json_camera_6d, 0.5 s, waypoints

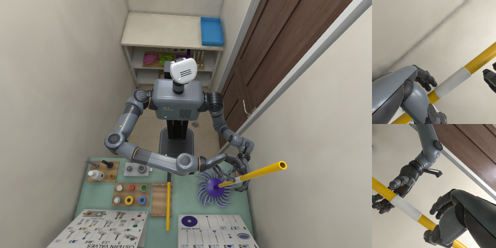R 209 211 666, 78 58 -23, 62 -69 38, 36, tips 17 21 124, 26 73 125, 6 73 125, -15 73 121. L 233 282 768, -83 48 -29, -56 -75 35, 60, tips 17 -8 123, 27 -84 125, 6 -85 124, -16 -85 121. Base. Camera 2051, 6 -44 -90
{"right": {"position": [0.209, 0.211, 0.666], "rotation": [-0.063, 0.442, 0.895, 0.617, -0.688, 0.383], "gripper": 0.036, "thumb": [0.017, 0.021, 0.124], "index": [0.026, 0.073, 0.125], "middle": [0.006, 0.073, 0.125], "ring": [-0.015, 0.073, 0.121]}, "left": {"position": [0.233, 0.282, 0.768], "rotation": [0.053, -0.451, -0.891, -0.561, -0.752, 0.347], "gripper": 0.060, "thumb": [0.017, -0.008, 0.123], "index": [0.027, -0.084, 0.125], "middle": [0.006, -0.085, 0.124], "ring": [-0.016, -0.085, 0.121]}, "base": [0.000, 0.000, 0.000]}

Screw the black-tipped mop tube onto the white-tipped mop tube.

{"right": {"position": [0.218, 0.153, 0.547], "rotation": [-0.063, 0.442, 0.895, 0.617, -0.688, 0.383], "gripper": 0.036, "thumb": [0.017, 0.021, 0.124], "index": [0.026, 0.073, 0.125], "middle": [0.006, 0.073, 0.125], "ring": [-0.015, 0.073, 0.121]}, "left": {"position": [0.242, 0.224, 0.649], "rotation": [0.053, -0.451, -0.891, -0.561, -0.752, 0.347], "gripper": 0.062, "thumb": [0.017, -0.008, 0.123], "index": [0.027, -0.085, 0.125], "middle": [0.006, -0.085, 0.124], "ring": [-0.016, -0.085, 0.121]}, "base": [0.000, 0.000, 0.000]}
